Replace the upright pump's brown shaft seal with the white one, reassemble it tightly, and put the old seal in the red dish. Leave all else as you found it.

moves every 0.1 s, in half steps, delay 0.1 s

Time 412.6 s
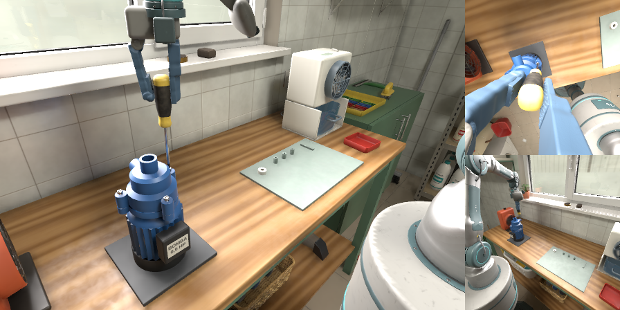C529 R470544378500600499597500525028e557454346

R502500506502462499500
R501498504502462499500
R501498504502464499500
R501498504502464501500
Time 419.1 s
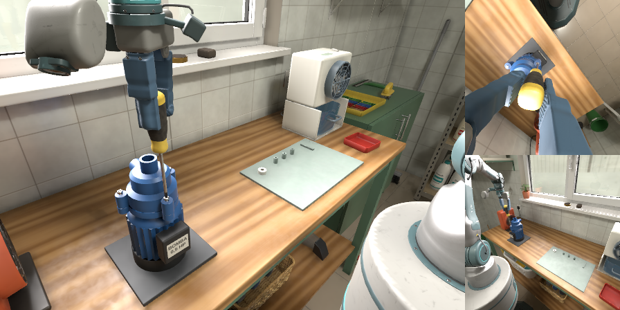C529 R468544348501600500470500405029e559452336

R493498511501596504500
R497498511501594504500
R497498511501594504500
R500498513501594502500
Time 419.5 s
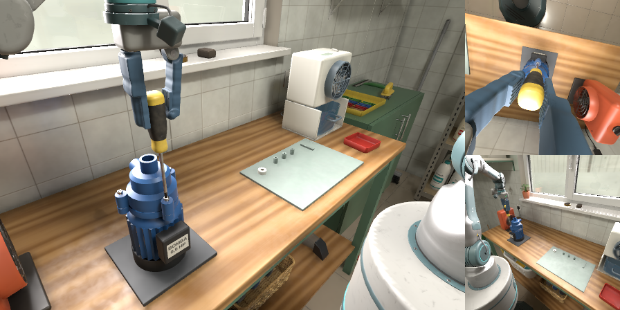C529 R466544350500600500416500445029e557453337

R501498512501594502500
R506498513501594502500
R507498510502594501500
R509500510502594501500
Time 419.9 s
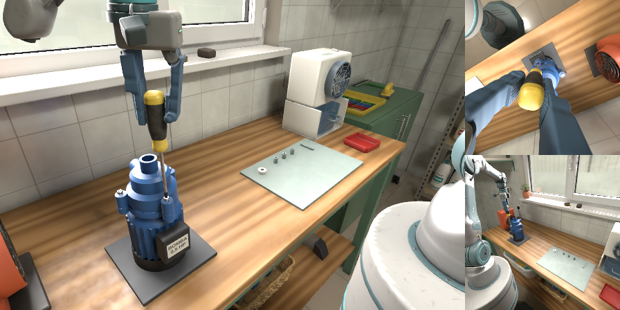C529 R466544353500600499401500511029e557453338

R511500509502594501500
R515500508501596502500
R514500506501596502500
R513500502500594500500
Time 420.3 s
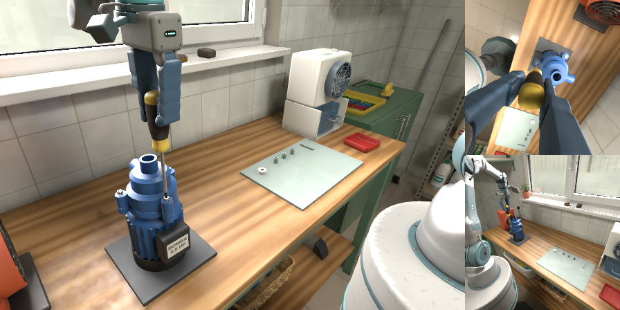C529 R468544355499600500430500572029e558452338

R512500499500588500500
R508500498500556500500
hold
R504500499500502500500
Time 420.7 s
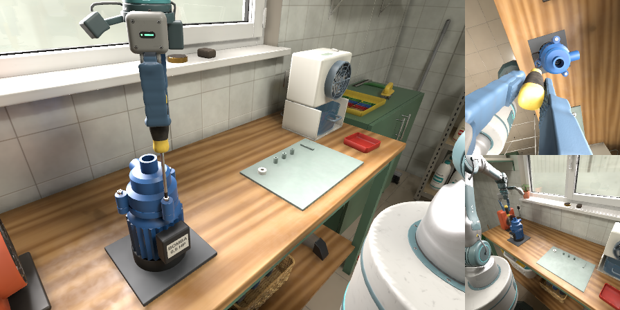C529 R470544356500600500482500598029e560452338

hold
hold
R499500498501482502500
R495500497500460500500
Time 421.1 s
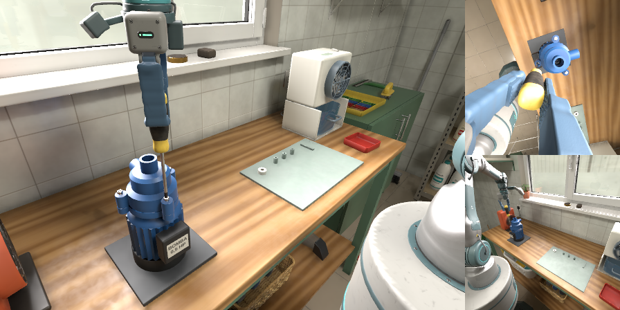C529 R470544356500600500483500599029e560452338

R490500495500426500500
R485498492500398500500
R488498487501384502500
R491498484501380502500
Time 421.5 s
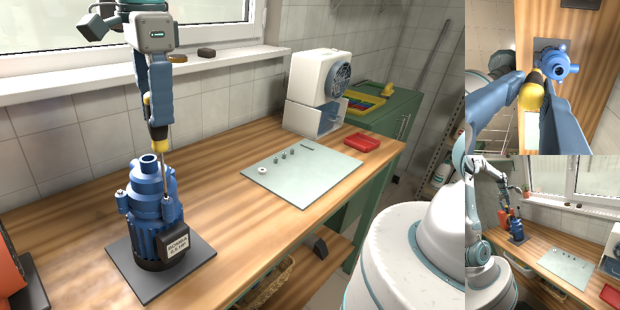C529 R467544355501600500431500573029e557453338

R495498483501380502500
R499498482499380502500
R503498480498382501500
R507498481498382501500
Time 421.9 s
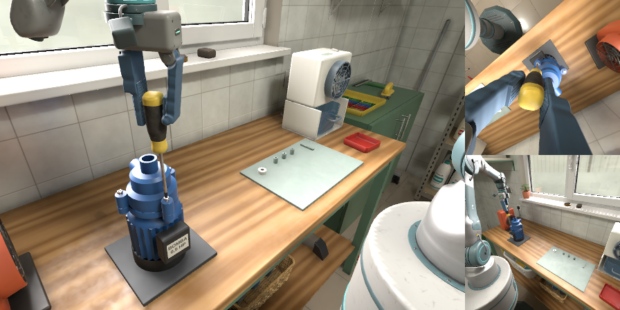C529 R466544352500600501400500505029e557453337

R509498483500382500500
R512498484500388500500
R510498491499414498500
R508498498498442499500
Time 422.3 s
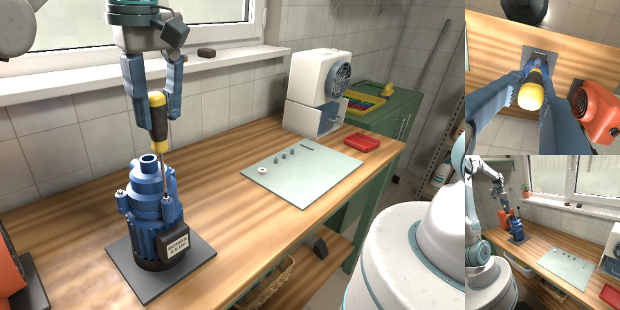C529 R468544348499600502436501423029e559452335

R508498500498458499500
R508498498500462500500
R509500495502460501500
R507500496502460499500
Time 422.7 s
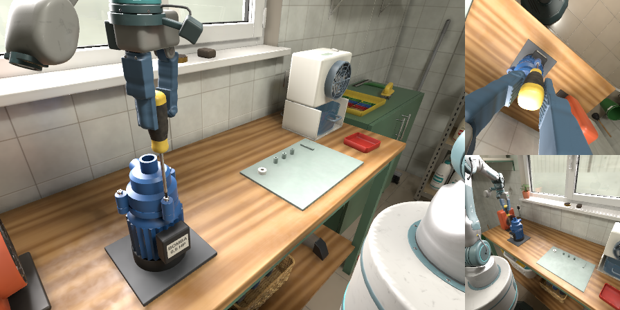C529 R468544348500600500460500408029e560452336

R508498498500460500500
R508498498500462500500
R508500498500462500500
R508500498502460499500
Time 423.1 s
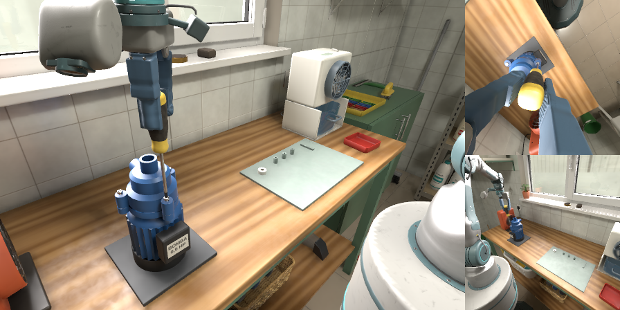C529 R470544348500600500488500401029e561451335

R508500500502460499500
R508500500500462500500
R509500502500462500500
R508500500502460499500
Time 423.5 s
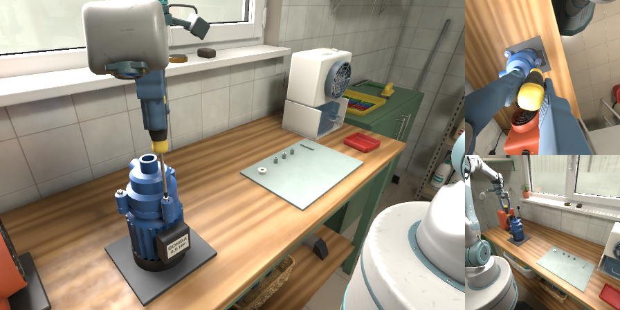C529 R471544348500600500520500402029e562451335

R508500500502460499500
R509500502502462499500
R509500502500462500500
R509500502500460500500
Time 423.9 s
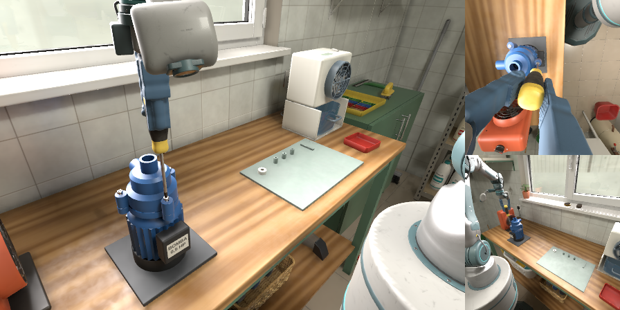C529 R472544348500600500544500410029e562450335

R509500503502452499500
R509500503502446499500
R510500505502442499500
R510500505502442499500
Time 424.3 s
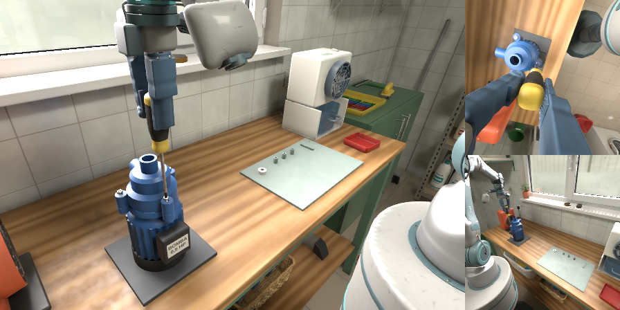C529 R473544349500600500572500430029e563450336

R508500506502442499500
R506500507502442499500
R506500507502442499500
R504500507502442501500
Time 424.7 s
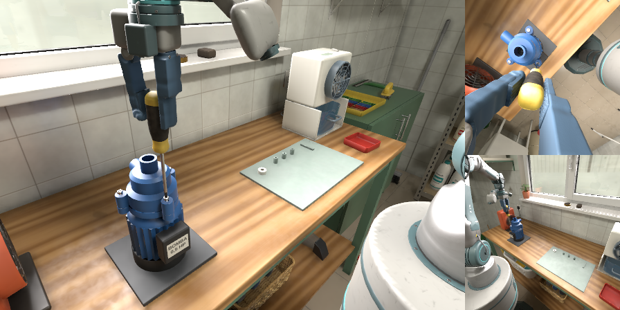C529 R474544350500600500594500467029e564450336

R504500507502442501500
R502500508502442501500
R500500508502442499500
R500500508502442499500
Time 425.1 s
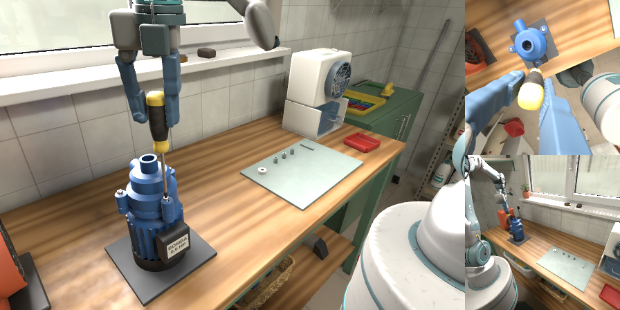C529 R474544352500600500600500509029e564450336

R500500506502442501500
R501500504502446501500
R501500502502464501500
hold
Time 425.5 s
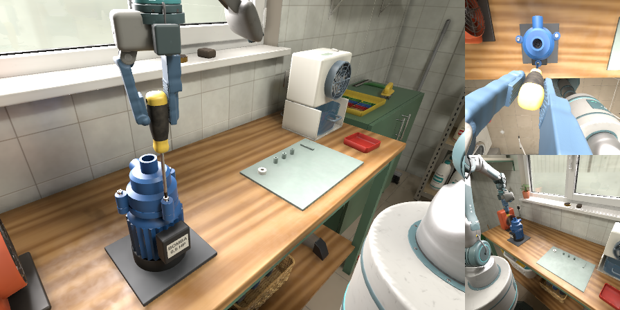C529 R474544353500600500588500548029e563450337

hold
hold
R502492499501496502500
R502486499501494502500
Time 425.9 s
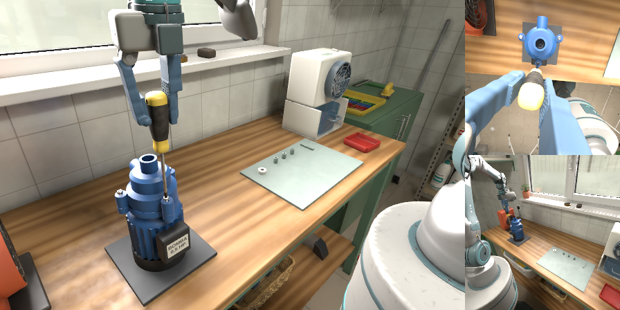C529 R474544354500600500584500554029e563450337

R504484499501496502500
R504488499501502502500
R502492491501518502500
R495492485498534501500
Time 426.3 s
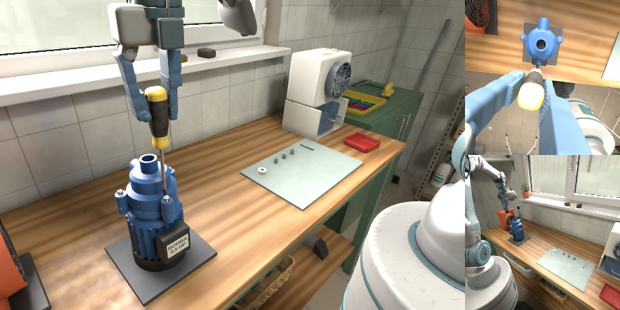C529 R474542354500600501583500556029e564450337

R486492475498542501500
R477490471498544501500
R466490470500544500500
R457490473500544500500
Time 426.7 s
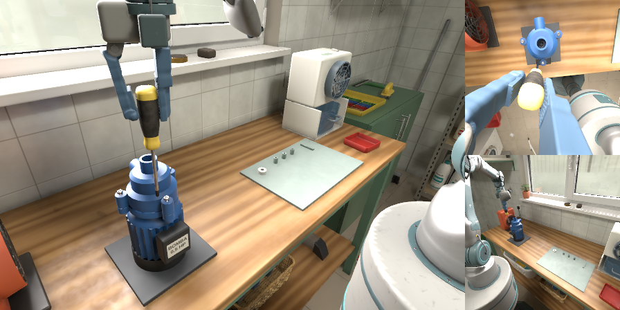C529 R471541350499600500595500531029e562451336

R449494484498544501500
R445496497499544502500
R450500513499544502500
R456502521499544502500
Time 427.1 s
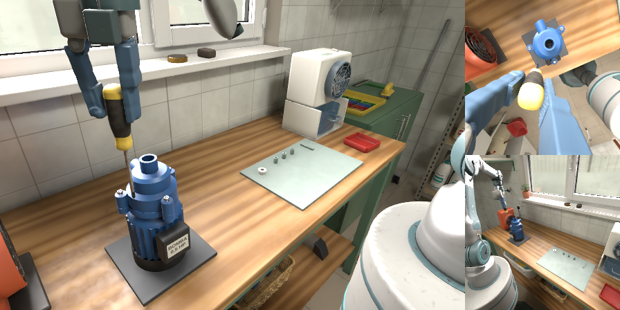C529 R460540346500600500600500499029e553455335

R466504527499544502500
R476504526501544502500
R487502519501544502500
R492500509501540502500
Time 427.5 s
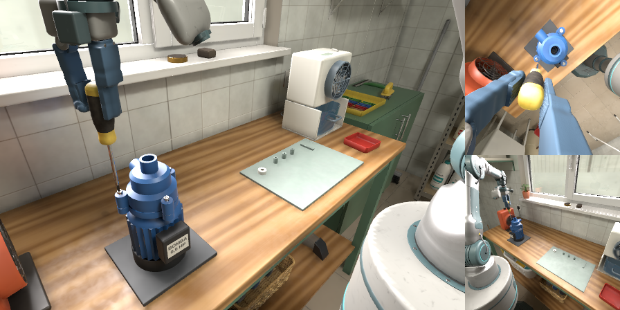C529 R452541352500600500594500467029e545459338

R499500502500526500500
R502502499
hold
hold
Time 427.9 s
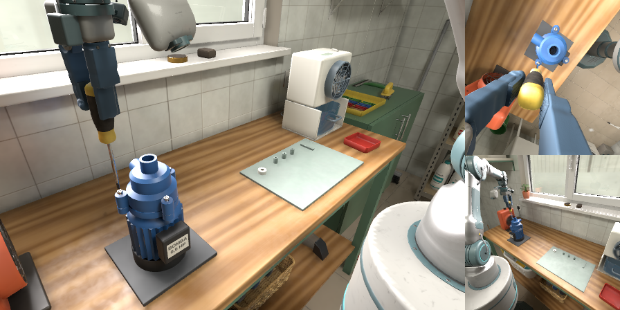C529 R450542353500600500586500449029e544460339

hold
R504504499
R503510497
R503508497
hold
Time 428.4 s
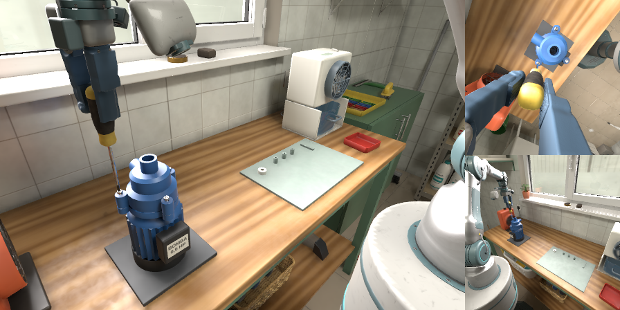C529 R450544353500600500586500449029e543461339

R504500499499500502500
hold
hold
R499500496500516500500
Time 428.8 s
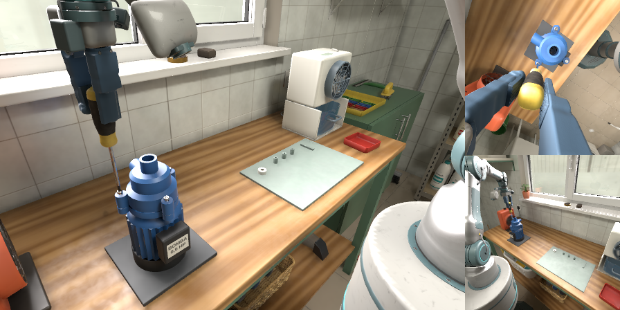C529 R451544353500600500586501449029e544460339

R496500495500538500500
R493500492499564502500
R493500492499584502500
R489500493499594502500
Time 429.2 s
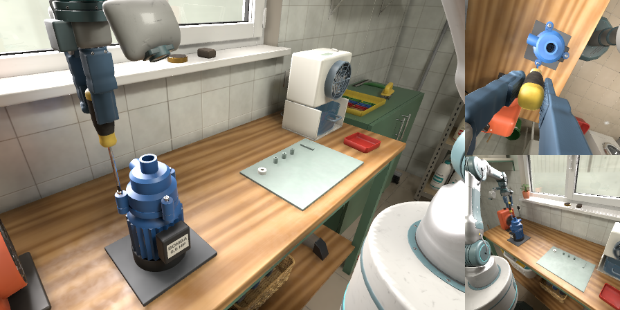C529 R450544352500600501570500429029e542461338

R488500495499596502500
R487500500499596504500
R488500501499598504500
R488498503499598504500
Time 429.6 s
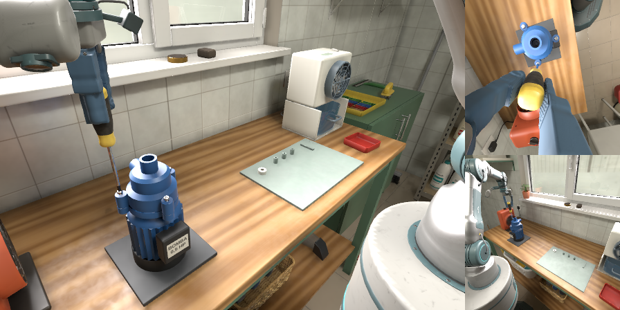C529 R446544351501600501501501400029e539463339

R491498505499596504500
R492498509499596504500
R495498510499596504500
R495498512501596504500
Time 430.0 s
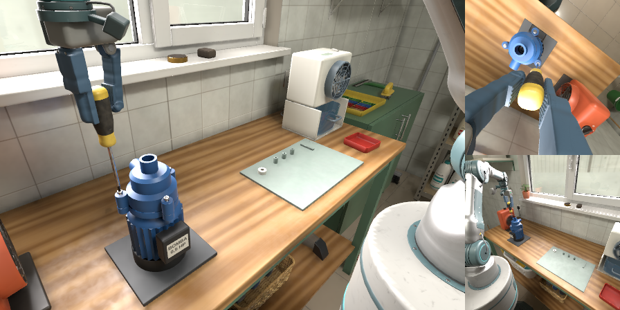C529 R444544353500600500436500423029e537465340

R497498511501596502500
R500498513501596502500
R502498514501596504500
R506498513501596504500
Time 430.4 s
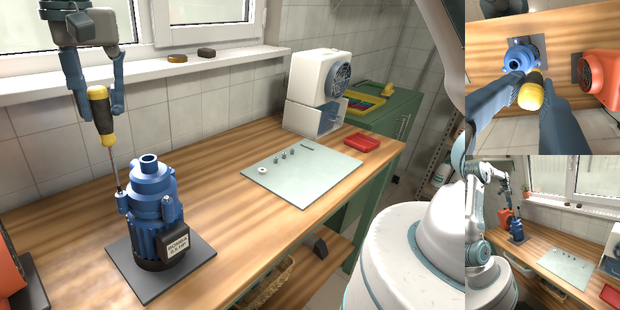C529 R443544355501600499403500474029e536466341

R508498512501596502500
R509498510502596501500
R511498509502596501500
R514498506502594501500
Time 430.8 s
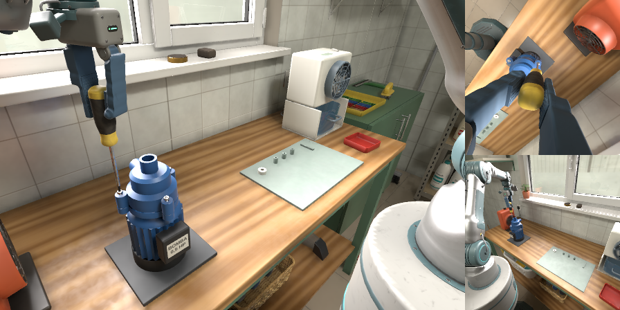C529 R444544358500600499414500551029e538465342

R514498506501596502500
R514498504500596500500
R513498500500590500500
R508498498500556500500
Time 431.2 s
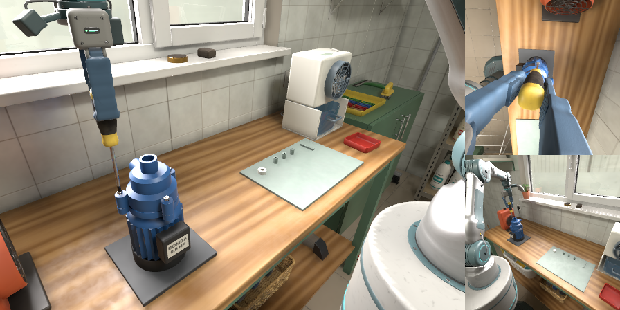C529 R446544360499600500458500591029e540464342

R505498496501522502500
hold
hold
R499498498500482500500
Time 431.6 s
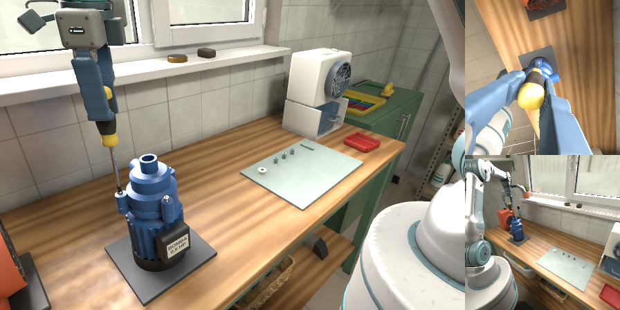C529 R447544360500600500483500599029e540463342

R495498497500462500500
R491498497500430500500
R488498493501404502500
R488498489501390502500
